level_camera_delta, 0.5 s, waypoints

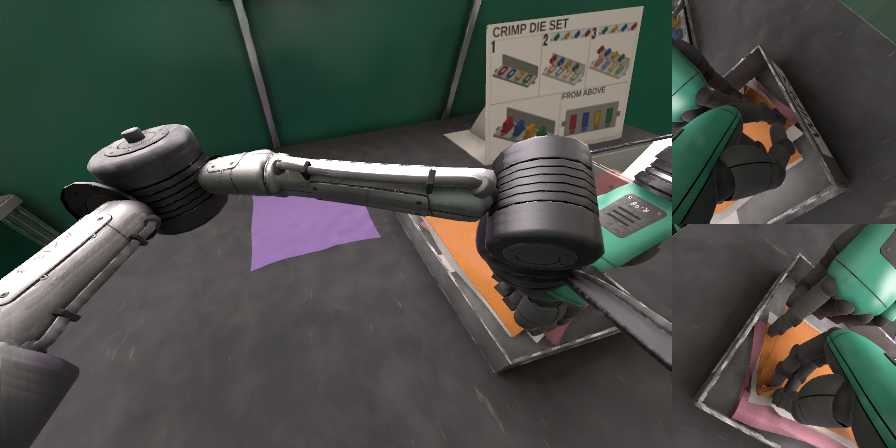R 310 300 161, 25 97 7, -94 25 -23, 0, tips 15 50 123, 24 62 125, 6 63 124, -10 43 56, -22 42 51. L 194 306 108, -14 99 -3, -96 -14 -23, 0, tips 32 -78 95, 28 -110 121, 6 -40 64, -10 -38 59, -22 -38 55. Base. Head 12 28. Camera 337, -5 72 69, 100 7 0

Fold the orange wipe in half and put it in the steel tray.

R501498501t501499500i499498499m500502501r500499503l501499502 L495500499t500500499i500499500m500501500r500500500l499501501
